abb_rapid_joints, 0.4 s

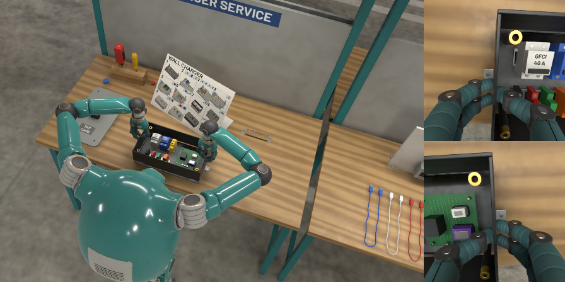R joints 77 58 -63 109 -94 91 -23, 432 -170 96, 0 1 -100, 0 -100 -1, 0, tips 0 -6 144, 12 7 146, -12 7 146. L joints 77 57 -63 109 -94 92 -23, 432 166 94, 0 -1 -100, -1 -100 1, 0, tips 0 8 144, 12 -6 146, -12 -6 146. Torso joints 480. Base. Camera -616 -405 1737, 57 12 -81, 31 -95 8
T_ROB_R: MoveAbsJ [77.3,58.1,-62.6,109.4,-93.9,91.2,-23.1], vmax, fine, tool0;
T_ROB_R: g_MoveTo 0.0;
T_ROB_R: Set_thumb [0.0,-6.5,144.3];
T_ROB_R: Set_index [11.5,7.4,145.7];
T_ROB_R: Set_middle [-11.5,7.4,146.0];
T_ROB_L: MoveAbsJ [77.3,57.2,-62.6,109.0,-94.2,91.5,-23.4], vmax, fine, tool0;
T_ROB_L: g_MoveTo 0.0;
T_ROB_L: Set_thumb [0.0,7.6,144.3];
T_ROB_L: Set_index [11.5,-6.4,146.3];
T_ROB_L: Set_middle [-11.5,-6.3,146.0];
Set_torso [480.3];
Set_base [0.0,0.0,0.0];

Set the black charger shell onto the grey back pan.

T_ROB_R: MoveAbsJ [76.6,58.1,-62.9,109.4,-94.6,90.5,-23.3], vmax, fine, tool0;
T_ROB_R: Set_thumb [0.0,31.0,113.7];
T_ROB_R: Set_index [11.5,-24.0,125.4];
T_ROB_R: Set_middle [-11.5,-25.1,124.8];
T_ROB_L: MoveAbsJ [76.6,56.9,-62.9,109.0,-94.9,90.8,-23.4], vmax, fine, tool0;
T_ROB_L: Set_thumb [0.0,-30.1,113.7];
T_ROB_L: Set_index [11.5,27.2,123.6];
T_ROB_L: Set_middle [-11.5,26.2,124.4];
Set_base [0.0,-0.1,0.0];
